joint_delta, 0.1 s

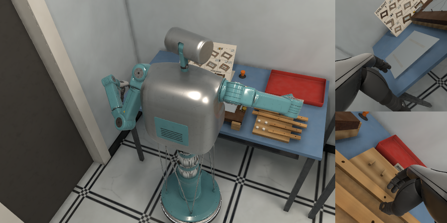R joints 47 62 -79 71 58 -20 27, 488 -463 50, 0 0 -100, 100 0 0, 37, tips 15 21 124, 21 73 125, 4 73 126. L joints -33 9 71 130 66 -89 -38, 151 490 195, 0 0 -100, -100 0 0, 96, tips 15 12 123, 21 -106 124, 4 -106 125. Torso joints 426. Base. Camera -904 -436 1401, 60 36 -72, 42 -90 -9

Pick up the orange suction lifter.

R497544546588422424607501t500499500i500500500m500500500 B500500500
